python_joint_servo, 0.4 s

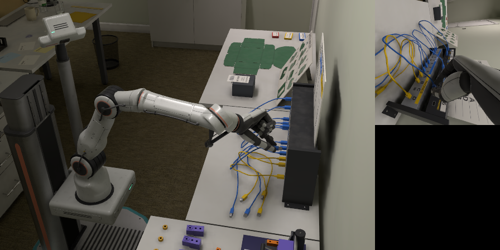R joints 10 21 72 37 70 -154, 806 42 199, 76 2 -65, -1 100 3, 0, tips 22 53 176, 23 83 178, 10 65 89, -14 61 80, -31 59 72. Torso joints 237. Base. Camera 846 -1270 1144, -22 81 -55, 97 24 -3
arm.servo_j([0.172, 0.363, 1.252, 0.641, 1.221, -2.688])
arm.gripper.move(0.000)
arm.move_thumb(0.022, 0.053, 0.176)
arm.move_index(0.023, 0.083, 0.178)
arm.move_middle(0.010, 0.065, 0.089)
arm.move_ring(-0.014, 0.061, 0.080)
arm.move_little(-0.031, 0.059, 0.072)
torso.move(0.237)
base.move(0.000, 0.000, 0.000)

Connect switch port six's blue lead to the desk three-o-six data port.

arm.servo_j([0.171, 0.383, 1.229, 0.655, 1.214, -2.689])
arm.move_thumb(0.023, 0.061, 0.174)
arm.move_index(0.024, 0.074, 0.175)
arm.move_middle(0.009, 0.064, 0.088)
arm.move_ring(-0.014, 0.062, 0.079)
arm.move_little(-0.030, 0.059, 0.073)
